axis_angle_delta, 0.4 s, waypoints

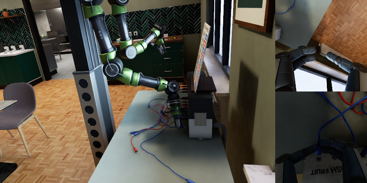R 461 -193 38, 10 12 -99, -12 99 10, 4, tips 0 -16 126, 12 5 130, -12 5 130. L 317 540 320, 15 5 -99, -46 89 -2, 24, tips 0 21 130, 12 -20 130, -12 -20 130. Base. Camera 510 -1214 679, -24 90 -36, 97 21 -11

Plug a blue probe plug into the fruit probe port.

right position: 0.2 0.0 -0.2; rotation: -0.69 -0.69 0.22 0.1; gripper: 0.0; thumb: 0.0 1.0 -0.5; index: 0.0 -0.9 -0.5; middle: 0.0 -1.0 -0.6
left position: 0.0 0.0 0.0; gripper: 2.4; thumb: 0.0 0.0 0.0; index: 0.0 0.1 0.0; middle: 0.0 0.0 0.0
base: 0.0 0.0 0.0
